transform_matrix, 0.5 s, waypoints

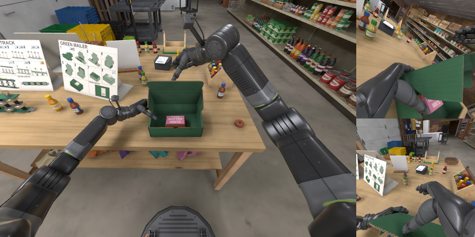R 587 17 1111, 0 63 -77, 100 0 1, 96, tips 15 -11 123, 21 106 124, 4 106 126, -12 107 122, -28 104 102. L 568 103 914, -13 -95 -27, -99 14 1, 96, tips 18 11 123, 21 -106 124, 4 -106 125, -12 -107 122, -28 -105 102. Base. Head 0 46. Camera 92 0 1381, 67 0 -75, 0 -100 0
right matrix: -0.003 1.000 0.005 0.587 0.773 -0.001 0.634 0.017 0.634 0.006 -0.773 1.111; gripper: 0.096; thumb: 0.015 -0.011 0.123; index: 0.021 0.106 0.124; middle: 0.004 0.106 0.126; ring: -0.012 0.107 0.122; little: -0.028 0.104 0.102
left matrix: -0.028 -0.991 -0.134 0.568 -0.272 0.137 -0.953 0.103 0.962 0.010 -0.273 0.914; gripper: 0.096; thumb: 0.018 0.011 0.123; index: 0.021 -0.106 0.124; middle: 0.004 -0.106 0.125; ring: -0.012 -0.107 0.122; little: -0.028 -0.105 0.102
base: 0.000 0.000 0.000
head: 0.000 0.801

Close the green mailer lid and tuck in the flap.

right matrix: -0.002 1.000 0.004 0.533 0.914 0.000 0.406 0.061 0.406 0.005 -0.914 1.076; thumb: 0.015 -0.013 0.123; ring: -0.012 0.106 0.122; little: -0.028 0.104 0.103
left matrix: -0.039 -0.990 -0.133 0.567 -0.270 0.138 -0.953 0.103 0.962 -0.001 -0.272 0.909; thumb: 0.013 0.009 0.122; middle: 0.004 -0.106 0.126; little: -0.028 -0.104 0.102
